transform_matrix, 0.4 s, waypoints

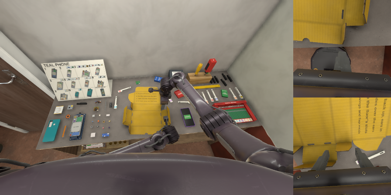R 544 -112 884, 0 0 -100, 100 -1 0, 67. L 318 -112 853, 20 0 -98, -1 -100 0, 0. Base. Head 0 57. Camera 125 -1 1612, 54 0 -84, 0 -100 0
right matrix: 0.008 1.000 0.002 0.544 1.000 -0.008 0.001 -0.112 0.001 0.002 -1.000 0.884; gripper: 0.067
left matrix: 0.979 -0.008 0.203 0.318 -0.008 -1.000 0.000 -0.112 0.203 -0.002 -0.979 0.853; gripper: 0.000
base: 0.000 0.000 0.000
head: 0.000 1.000

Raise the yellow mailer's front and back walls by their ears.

right matrix: 0.008 1.000 0.003 0.544 1.000 -0.008 0.007 -0.112 0.007 0.003 -1.000 0.846
left matrix: 0.978 -0.009 0.207 0.328 -0.010 -1.000 0.004 -0.110 0.207 -0.006 -0.978 0.835
base: 0.000 0.001 0.000
head: 0.002 1.000
